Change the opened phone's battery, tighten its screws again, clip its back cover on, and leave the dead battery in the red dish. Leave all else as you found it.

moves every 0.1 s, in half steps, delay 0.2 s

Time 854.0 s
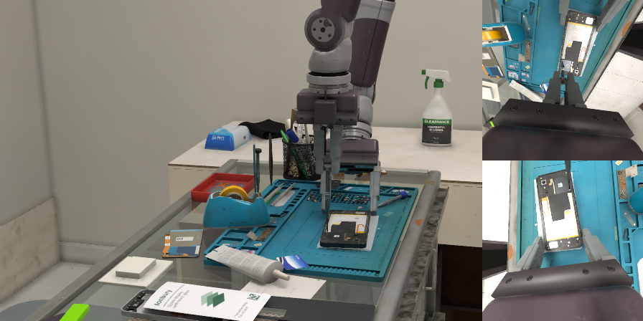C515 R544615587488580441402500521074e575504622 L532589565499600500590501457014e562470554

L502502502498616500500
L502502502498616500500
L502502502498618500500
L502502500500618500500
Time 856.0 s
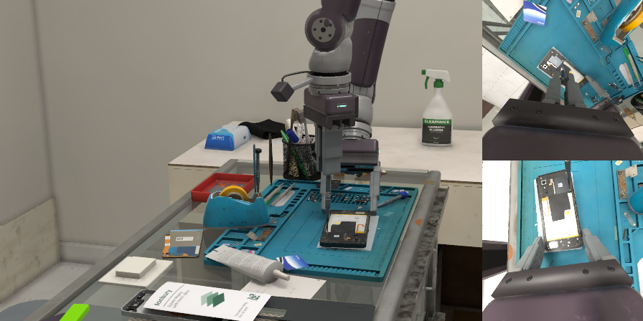C515 R544615587488580441402500521074e575504622 L533589565499600500478500598014e562470554

L502496500502412500500
L502498500500388500500
L502498502500386500500
L502498502500386500500
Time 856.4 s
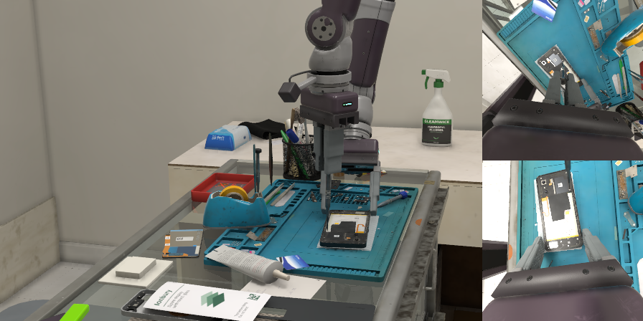C515 R544615587488580441402500521074e575504622 L533589565499600500434499575014e563469554

L502498500500386500500
L502498500502384500500
L502498500502384500500
L502498500502386498500
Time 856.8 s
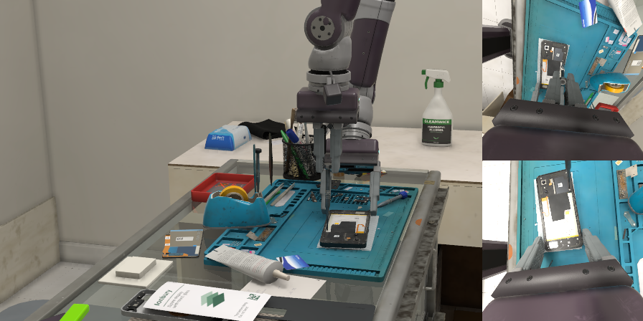C515 R544615587488580441402500521074e575504622 L533589565499600500400499502014e563469554

L502498500502386498500
L502498500500384500500
L502498500500384500500
L502498500502386500500
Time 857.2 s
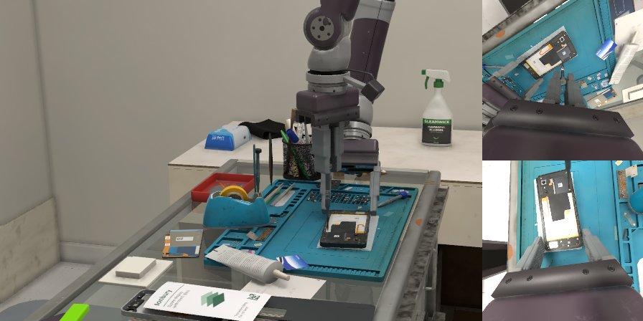C515 R544615587488580441402500521074e575504622 L532589565500600500431500427014e563469554

L502498500502386500500
L502498498502386500500
L502498498500384500500
L504498500500384500500
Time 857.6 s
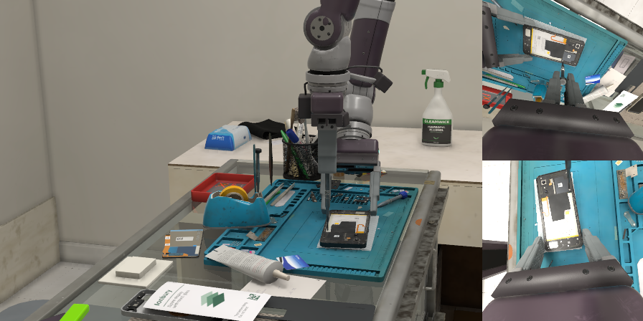C515 R544615587488580441402500521074e575504622 L532589565500600500507500400014e563469553

L504498500502386500500
L504498500502386500500
L502498500502384500500
L502498500500386500500
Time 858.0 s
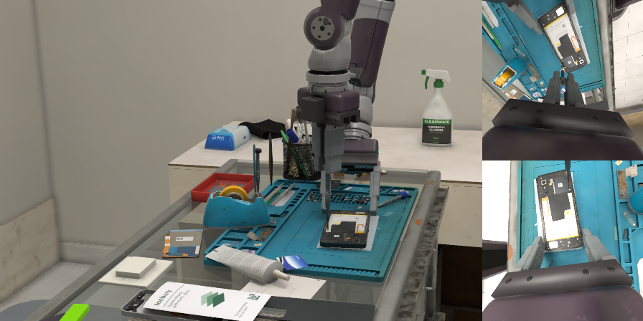C515 R544615587488580441402500521074e575504622 L533589565500600500579501439014e563469553

L504498500500384500500
L504498500500386500500
L504498500502386500500
L502498500502384500500
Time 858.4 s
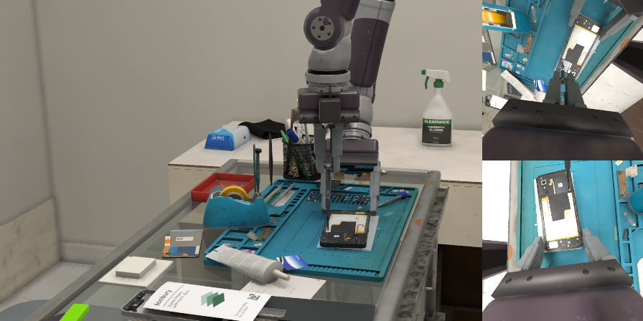C515 R544615587488580441402500521074e575504622 L533589565500600500596500527014e563469553

L502498500500392500500
L502500500500432500500
L504500502500474502500
hold
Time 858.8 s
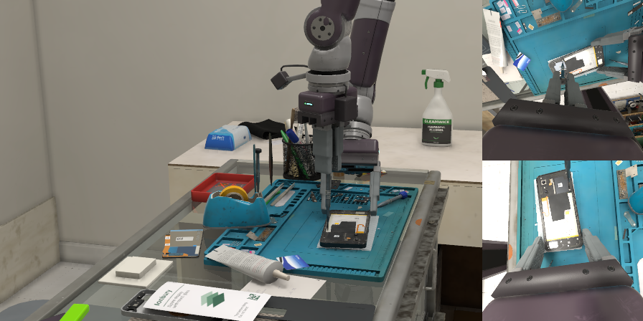C515 R544615587488580441402500521074e575504622 L533589565500600500563500577014e563470553

L502498500500500500500
hold
hold
hold
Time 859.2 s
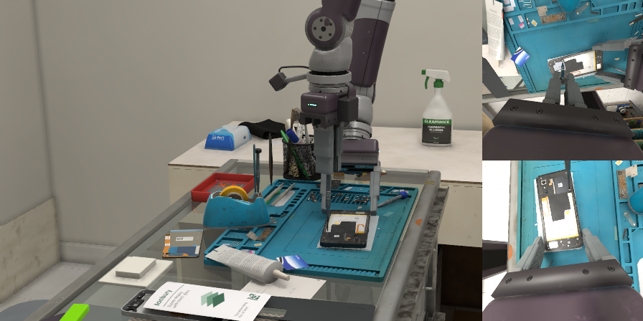C515 R544615587488580441402500521074e575504622 L533589565500600500562500579014e563470553

hold
hold
L502500498
L502502498
L502502500
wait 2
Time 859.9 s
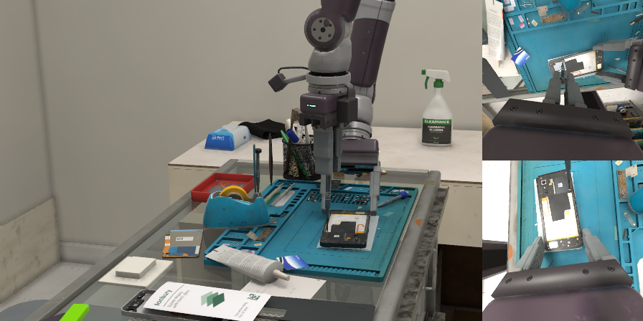C515 R544615587488580441402500521074e575504622 L532589565500600500562500579014e562470553

L504498500
L504494500
L502494500
hold
hold
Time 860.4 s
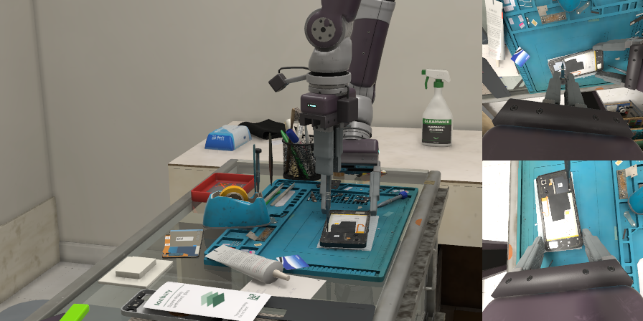C515 R544615587488580441402500521074e575504622 L533589565499600500562500579014e563470553

L502500500
L502502500
L502504500
hold
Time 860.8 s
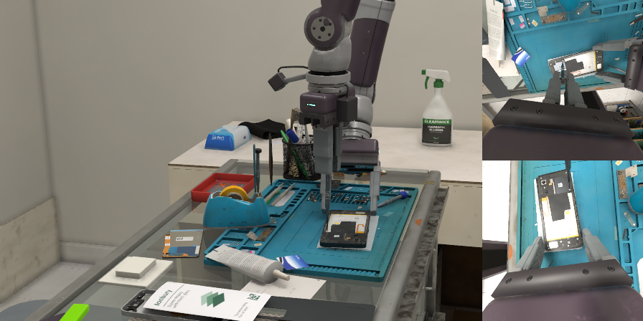C515 R544615587488580441402500521074e575504622 L532589565500600500562500579014e563470553

hold
hold
L502500500500506500500
L502500500498544500500
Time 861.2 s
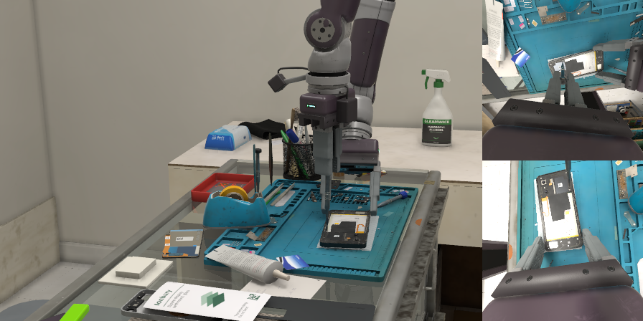C515 R544615587488580441402500521074e575504622 L532589565500600500562500579014e562470553

L502500500498588500500
L502502500500612502500
L502502500500616500500
L502500500498616500500
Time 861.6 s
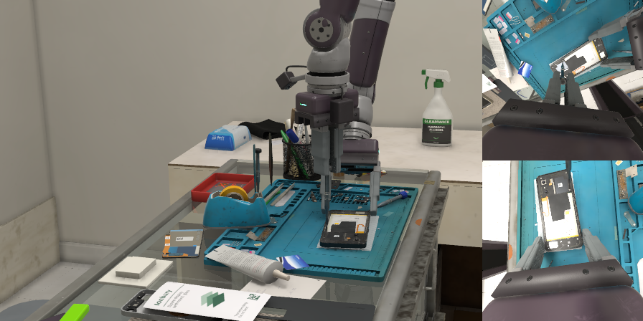C515 R544615587488580441402500521074e575504622 L532589565499600500593500537014e562470553

L502500500498616500500
L502500500498616500500
L502500500498616500500
L502500500500616500500
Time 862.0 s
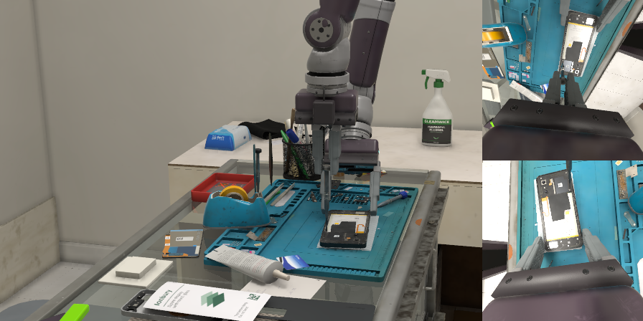C515 R544615587488580441402500521074e575504622 L532589565500600500590500457014e562470553

L502502500500616500500
L502502500498616502500
L502500500498616502500
L504500500498614500500
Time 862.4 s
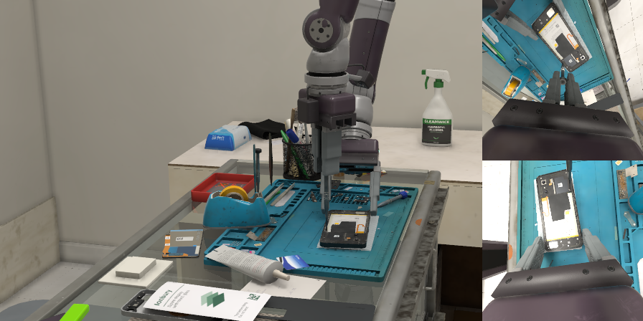C515 R544615587488580441402500521074e575504622 L532589565499600501528501404014e562470553

L504500500498614500500
L504500500498616500500
L504500500498616502500
L502500498498616502500
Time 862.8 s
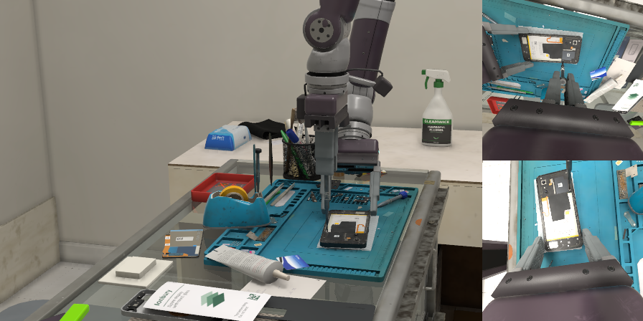C515 R544615587488580441402500521074e575504622 L532589565500600501448500415014e562470553

L502500498498614502500
L502500500498614500500
L504500500498614500500
L504502500498616502500
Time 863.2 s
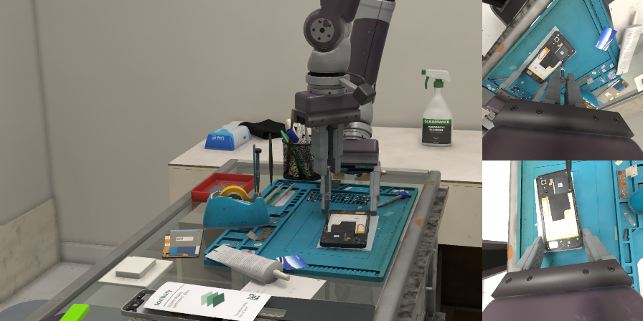C515 R544615587488580441402500521074e575504622 L532589565500600501402500482014e562470553

L504500498498614502500
L502500498498616502500
L502502498498616500500
L502500500498614500500
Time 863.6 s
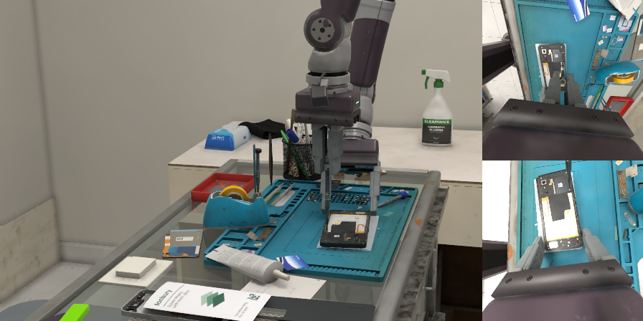C515 R544615587488580441402500521074e575504622 L532589565499600500421499561014e563470553

L502500500498606502500
L502496500500568502500
L502492498500520500500
L502492500500458500500
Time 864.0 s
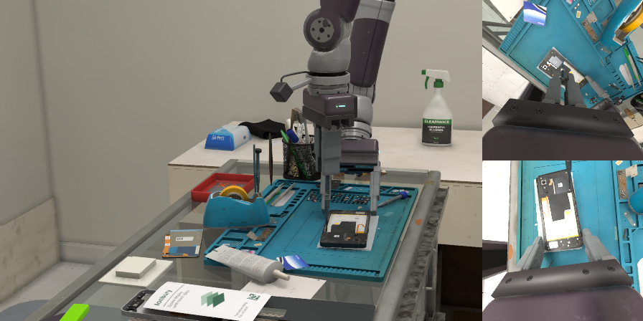C515 R544615587488580441402500521074e575504622 L532589565499600500479500598014e563470554

L502494500500412500500
L502496502502390500500
L502498502502386500500
L502498500500386500500
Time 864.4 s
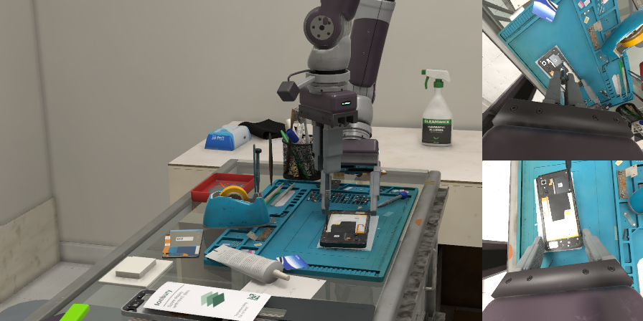C515 R544615587488580441402500521074e575504622 L532588565499600500434499575014e563469553

L502498500500386500500
L502498500502386500500
L502498500502386500500
L502498500500386500500
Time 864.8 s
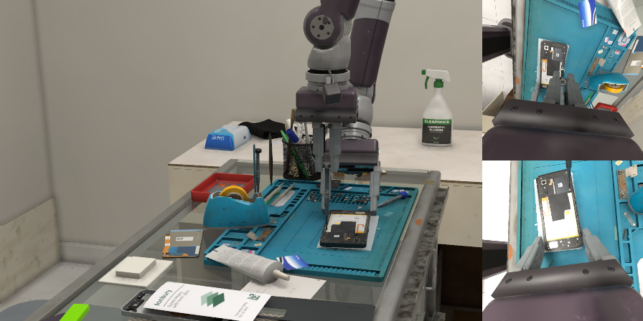C515 R544615587488580441402500521074e575504622 L532588565499600500400499502014e563469553

L502498500500384498500
L502498500502386500500
L502498500502384500500
L502498500502384500500
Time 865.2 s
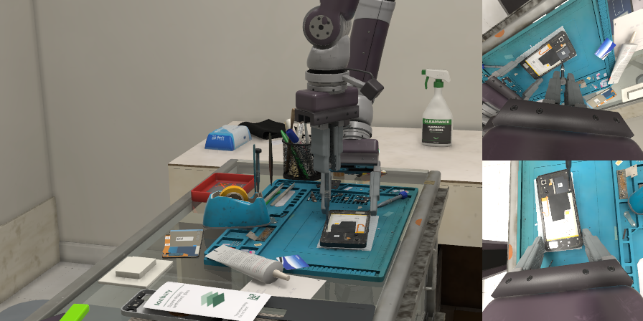C515 R544615587488580441402500521074e575504622 L532588565500600500431500427014e563470553

L502498500502386500500
L502498500502386500500
L504498500502386500500
L504498500500384500500
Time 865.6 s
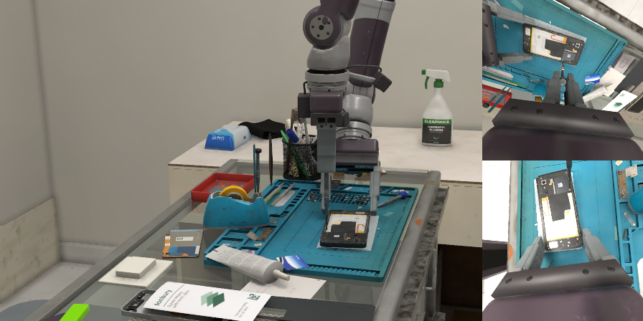C515 R544615587488580441402500521074e575504622 L532588565499600500508500400014e563470553

L502498500500384500500
L502498500502386500500
L504500498502384500500
L504498498502384500500
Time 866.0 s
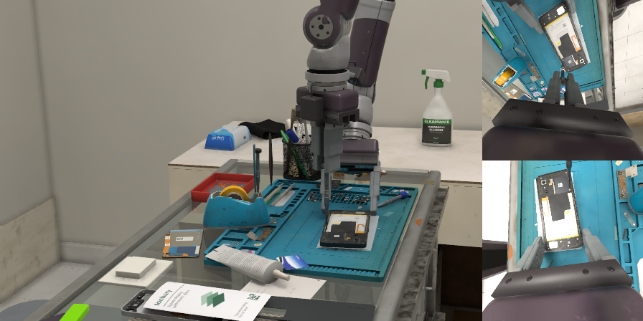C515 R544615587488580441402500521074e575504622 L532588565499600500579501439014e563470553

L502498500502384500500
L502498500500386500500
L504498500500386500500
L504498502500384500500
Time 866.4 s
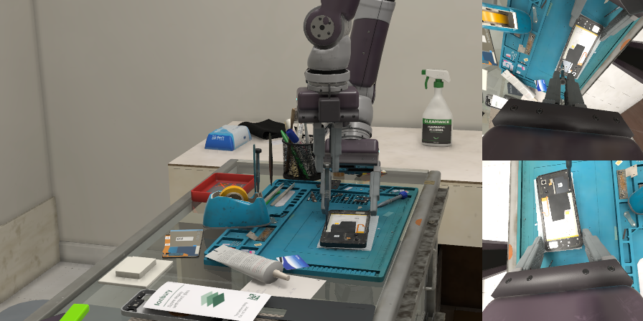C515 R544615587488580441402500521074e575504622 L532588565500600500598500518014e563470553

L504498502502392500500
L502500500500432500500
L502500498500474500500
hold
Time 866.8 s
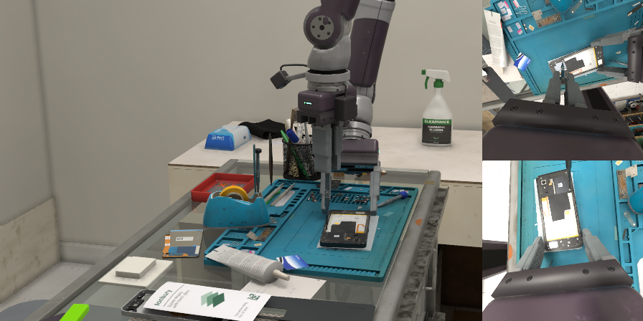C515 R544615587488580441402500521074e575504622 L532589565500600500563500577014e563470553

hold
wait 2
L502500502500498500500
L502502502
L502502500
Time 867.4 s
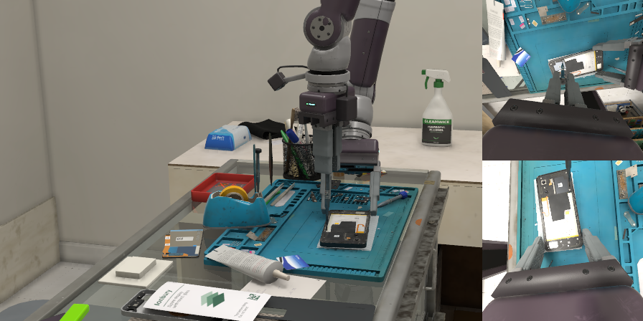C515 R544615587488580441402500521074e575504622 L532589565500600500562500579014e563470553

hold
hold
L504498500
hold
hold
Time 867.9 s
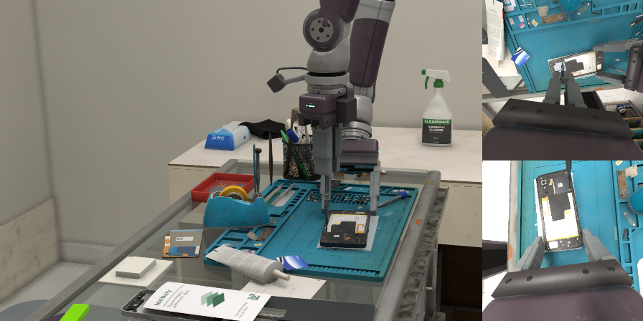C515 R544615587488580441402500521074e575504622 L532589565500600500561500579014e563470553

L502496500
L502492500
hold
L504496502
